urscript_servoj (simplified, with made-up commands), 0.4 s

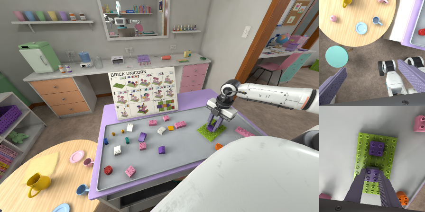R joints 95 107 -109 112 -97 77 -81, 273 -530 36, 0 0 -100, -100 4 0, 31. L joints -27 126 39 124 -60 78 -129, 351 266 230, 0 0 -100, 0 -100 0, 128. Torso joints 332. Base. Head -37 40. Camera 138 -51 531, 61 -46 -65, -60 -80 0
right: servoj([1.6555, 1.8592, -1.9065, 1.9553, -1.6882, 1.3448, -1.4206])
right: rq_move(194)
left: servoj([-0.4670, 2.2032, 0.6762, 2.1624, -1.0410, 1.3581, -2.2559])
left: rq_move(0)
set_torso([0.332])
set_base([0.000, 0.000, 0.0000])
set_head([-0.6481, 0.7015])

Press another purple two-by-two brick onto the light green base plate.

right: servoj([1.6536, 1.8652, -1.9004, 1.9607, -1.6881, 1.3492, -1.4215])
right: rq_move(254)
left: servoj([-0.4660, 2.2032, 0.6766, 2.1620, -1.0404, 1.3586, -2.2561])
set_base([0.000, 0.000, -0.0001])
set_head([-0.6463, 0.7016])
